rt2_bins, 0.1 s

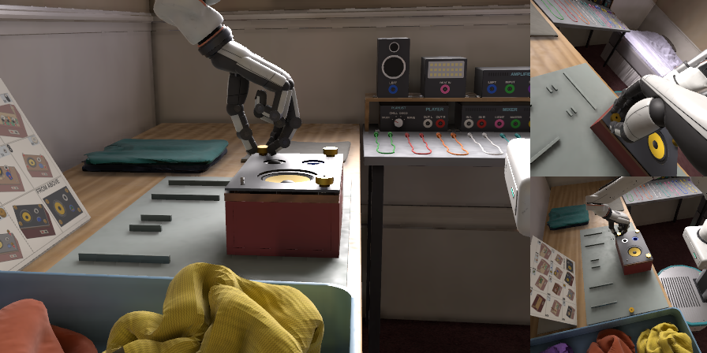R 608 -111 136, 0 -1 -100, -88 -47 0, 15, tips 21 48 176, 34 85 178, 8 84 177, -14 60 80, -31 59 72. Base. Camera 257 999 347, 29 -93 -23, -96 -29 -2

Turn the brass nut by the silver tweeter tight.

0 128 128 128 127 128 87 254 128 128 128 128 128 128 128 128 128 128 129 128 128 128 128 128 128 128
